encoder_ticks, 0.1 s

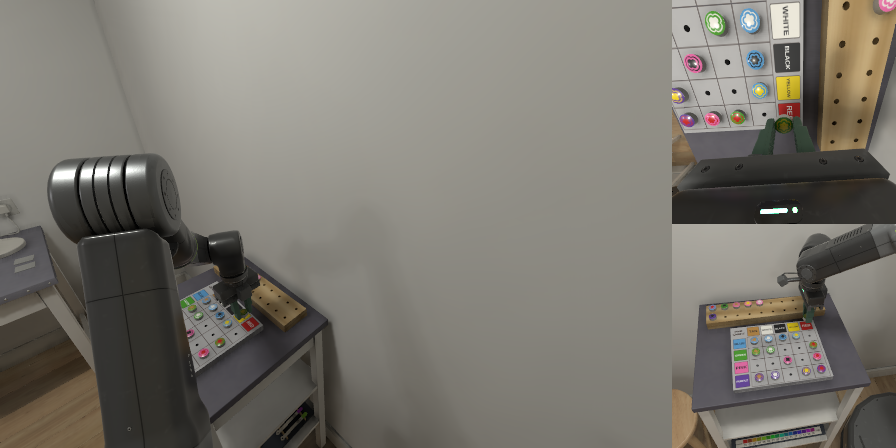R joints 30 41 84 0 55 -31, 469 -313 80, -1 0 -100, 1 -100 0, 25. Torso joints 397. Camera -108 -69 685, 58 -65 -49, -75 -67 0
2390,2517,3008,2044,2668,1701,25,397

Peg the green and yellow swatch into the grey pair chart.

2328,2510,3021,2047,2662,1760,0,397
